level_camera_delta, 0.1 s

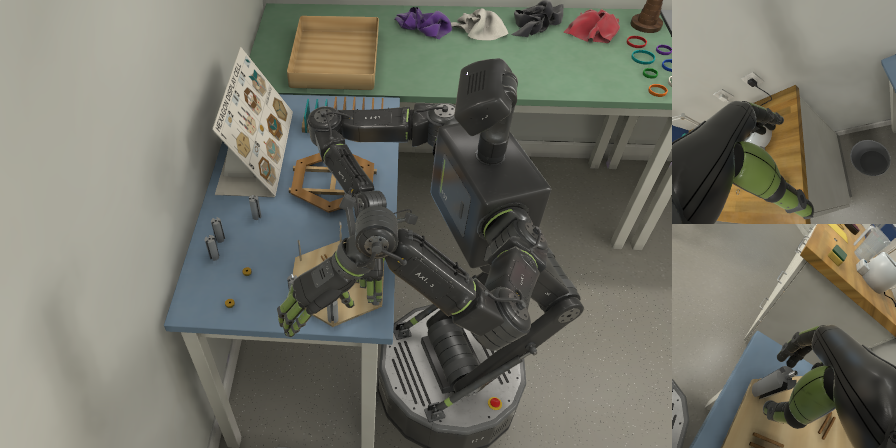R 64 1282 927, 5 100 -2, -11 -1 -99, 52, tips 15 13 125, 24 80 125, 6 80 126, -10 40 61, -22 39 55. L -60 920 616, 1 100 0, 96 -1 26, 96, tips 15 12 123, 21 -106 124, 4 -106 125, -13 -107 122, -28 -104 102. Base. Camera 2207, -2 75 67, 100 3 0

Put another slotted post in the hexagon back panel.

R501498500500500500499i500501500m500501500r500500504l501500501 L500500500 B500500500
